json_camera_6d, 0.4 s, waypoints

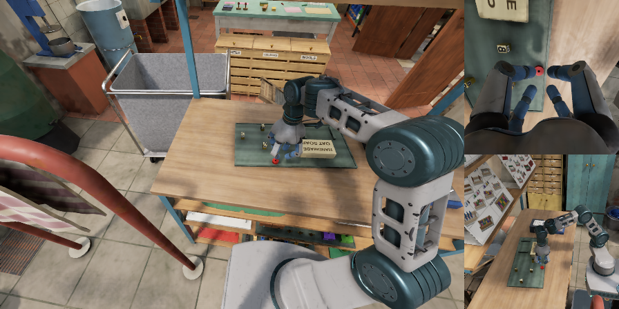R 188 -12 721, 1 61 79, -68 58 -44, 34, tips 0 -27 157, 27 0 157, 0 26 158, -26 0 158. Base. Camera 650, 0 -61 -79
{"arm": {"position": [0.188, -0.012, 0.721], "rotation": [0.731, 0.535, -0.423, -0.683, 0.580, -0.445], "gripper": 0.034, "thumb": [0.000, -0.027, 0.157], "index": [0.027, 0.000, 0.157], "middle": [0.000, 0.026, 0.158], "ring": [-0.026, 0.000, 0.158]}, "base": [0.000, 0.000, 0.000]}

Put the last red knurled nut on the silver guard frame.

{"arm": {"position": [0.177, -0.003, 0.738], "rotation": [0.740, 0.534, -0.408, -0.672, 0.588, -0.451], "gripper": 0.034, "thumb": [0.000, -0.027, 0.157], "index": [0.027, 0.000, 0.158], "middle": [0.000, 0.027, 0.158], "ring": [-0.027, 0.000, 0.158]}, "base": [0.000, 0.000, 0.000]}
